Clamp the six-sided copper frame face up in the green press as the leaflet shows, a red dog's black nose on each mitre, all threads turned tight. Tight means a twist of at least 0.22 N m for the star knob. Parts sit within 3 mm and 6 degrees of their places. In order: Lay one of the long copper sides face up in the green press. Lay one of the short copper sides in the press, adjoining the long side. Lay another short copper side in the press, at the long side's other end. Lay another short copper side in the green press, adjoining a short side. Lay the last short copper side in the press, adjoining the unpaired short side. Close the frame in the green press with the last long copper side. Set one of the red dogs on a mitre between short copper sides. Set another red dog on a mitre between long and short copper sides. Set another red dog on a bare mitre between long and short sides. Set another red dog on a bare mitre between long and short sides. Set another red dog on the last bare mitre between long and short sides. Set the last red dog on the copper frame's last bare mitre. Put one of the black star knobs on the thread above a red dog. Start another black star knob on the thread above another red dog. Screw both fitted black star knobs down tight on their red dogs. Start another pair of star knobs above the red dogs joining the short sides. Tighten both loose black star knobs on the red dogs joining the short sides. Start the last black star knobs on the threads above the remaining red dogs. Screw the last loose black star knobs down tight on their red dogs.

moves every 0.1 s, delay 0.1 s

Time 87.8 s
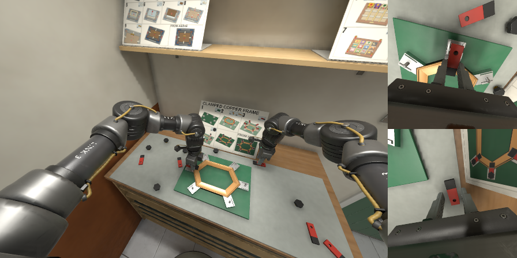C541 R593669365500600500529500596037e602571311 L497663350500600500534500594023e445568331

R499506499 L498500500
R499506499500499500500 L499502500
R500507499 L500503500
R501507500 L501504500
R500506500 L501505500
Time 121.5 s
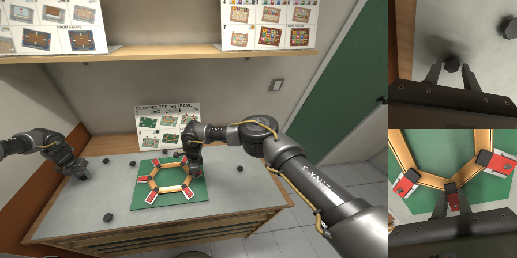C541 R496667343500600500487500599023e545572318 L347671337500600500597500522044e353566287

R501505500 L500503500
L501502499
hold
hold
L500499500500501500482
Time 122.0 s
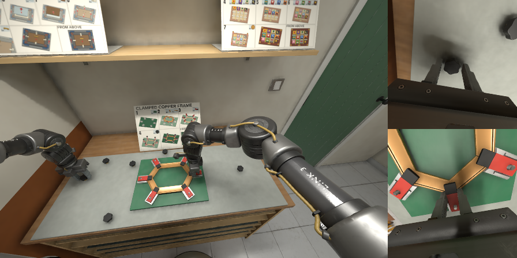C541 R496668343500600500487500599023e544573317 L347672337500600500597500522044e353567287

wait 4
L501499500500500500495
hold
hold
R501500500500500500513
hold
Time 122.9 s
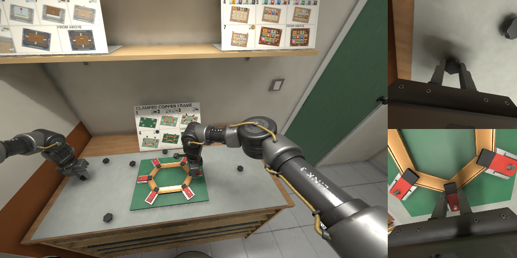C541 R496668343500600500487500599023e544573317 L347672337500600500598500522030e354567287

hold
hold
L500500500
hold
R499497500 L500498500
R499491500 L500493500
